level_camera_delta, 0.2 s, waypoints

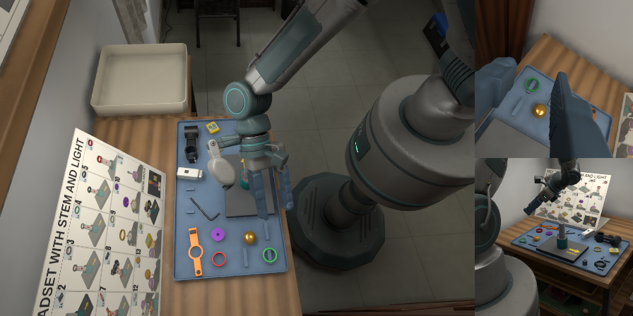R 81 605 196, 19 65 -73, -93 -12 -34, 43. Camera 801, 3 88 48, 100 -3 0

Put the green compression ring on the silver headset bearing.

R510538463503491501500
